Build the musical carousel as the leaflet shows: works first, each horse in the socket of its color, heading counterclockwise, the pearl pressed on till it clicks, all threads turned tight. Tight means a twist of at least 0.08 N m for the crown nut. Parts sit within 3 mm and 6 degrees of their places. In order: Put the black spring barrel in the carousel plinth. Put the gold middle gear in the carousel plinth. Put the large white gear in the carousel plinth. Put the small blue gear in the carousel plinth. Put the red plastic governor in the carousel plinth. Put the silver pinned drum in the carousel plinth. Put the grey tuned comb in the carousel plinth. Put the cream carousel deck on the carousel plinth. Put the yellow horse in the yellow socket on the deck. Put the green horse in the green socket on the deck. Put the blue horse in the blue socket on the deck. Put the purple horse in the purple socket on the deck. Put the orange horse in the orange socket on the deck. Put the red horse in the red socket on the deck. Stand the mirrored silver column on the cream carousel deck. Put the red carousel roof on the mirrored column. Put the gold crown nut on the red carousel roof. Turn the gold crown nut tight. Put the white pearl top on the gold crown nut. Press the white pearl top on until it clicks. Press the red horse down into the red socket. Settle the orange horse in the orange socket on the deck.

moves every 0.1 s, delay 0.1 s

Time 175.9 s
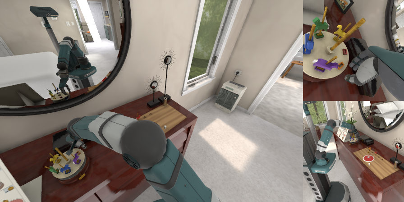C537 R401642336510599509406507534026t515526625i521567626m505567626e495553284

R502503491
R506502494
R511500494501500502500
R516500492502500503500
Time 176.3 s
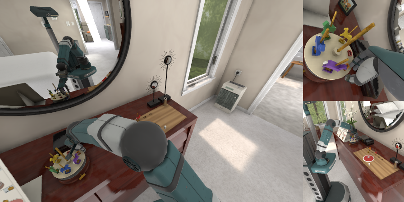C537 R402644332510599509406506532026t515526625i521567626m505567626e496552283

R518500489502499503500
R517501486502499503500
R514501483502499503500
R512500481502498503500
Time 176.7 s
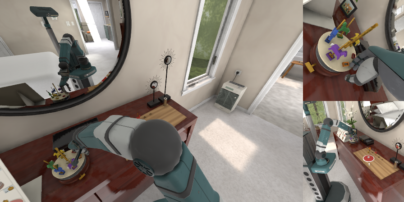C537 R409644327505599512405501531026t515526625i521567626m505567626e502547279

R508500480502497503500
R505501480501497503500
R503501484501498503500
R501500489
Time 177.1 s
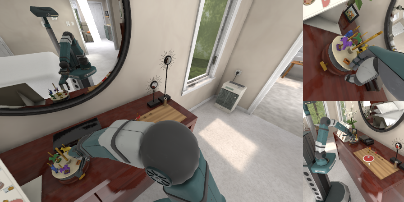C537 R412644319499599515404495528026t515526625i521567626m505567626e507543275

R500500494500499501500
hold
hold
hold
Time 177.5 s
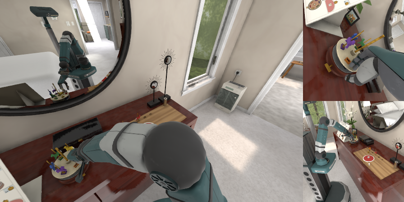C537 R413644316497599516404493526026t515526625i521567626m505567626e508542273

R506497500
R513493501500501500500
R516486507500503500500
R516483516499505500500
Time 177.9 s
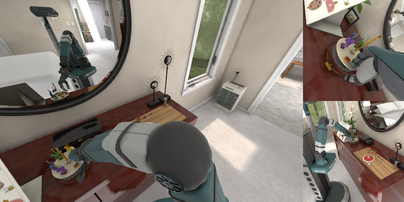C537 R415644316497599516404493526026t515526625i521567626m505567626e511541273

R519487533499510501500
R523493549499514502500
R526499557498516503500
R527501559499516503500
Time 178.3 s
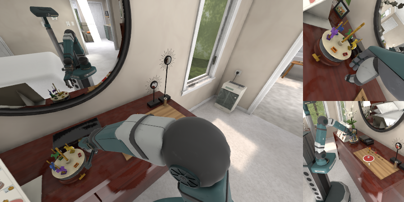C537 R423637329497599515409491540026t515526625i521567626m505567626e516540274

R528501560499516503500
R529500560499515503500
R529501560500515503500
R529501560500515503500
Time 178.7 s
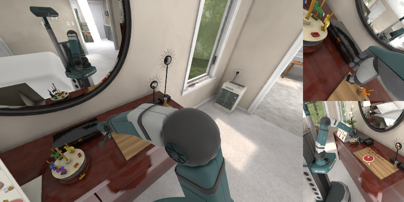C537 R435638354496599513422489561026t515526625i521567626m505567626e516541282

R527501557500513503500
R525501551500512502500
R519500538500509502500
R513500525501505501500
